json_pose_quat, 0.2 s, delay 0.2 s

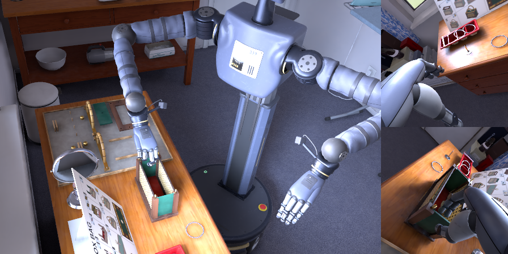R 531 -110 115, 5 2 -100, 42 91 4, 21, tips 15 29 124, 23 65 126, 6 65 125, -10 40 64, -21 39 57. L 461 419 223, 0 0 -100, -99 17 0, 96, tips 15 12 123, 21 -106 124, 4 -106 125, -13 -107 122, -28 -104 102. Base. Camera 1311 552 1202, -63 -40 -67, -60 79 9
{"right": {"position": [0.531, -0.110, 0.115], "rotation": [0.020, 0.217, 0.976, 0.016], "gripper": 0.021, "thumb": [0.015, 0.029, 0.124], "index": [0.023, 0.065, 0.126], "middle": [0.006, 0.065, 0.125], "ring": [-0.010, 0.040, 0.064], "little": [-0.021, 0.039, 0.057]}, "left": {"position": [0.461, 0.419, 0.223], "rotation": [0.001, -0.644, 0.765, -0.001], "gripper": 0.096, "thumb": [0.015, 0.012, 0.123], "index": [0.021, -0.106, 0.124], "middle": [0.004, -0.106, 0.125], "ring": [-0.013, -0.107, 0.122], "little": [-0.028, -0.104, 0.102]}, "base": [0.000, 0.000, 0.000]}

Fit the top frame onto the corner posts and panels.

{"right": {"position": [0.531, -0.110, 0.132], "thumb": [0.015, 0.029, 0.125], "index": [0.023, 0.066, 0.126], "ring": [-0.010, 0.040, 0.066], "little": [-0.021, 0.039, 0.059]}}
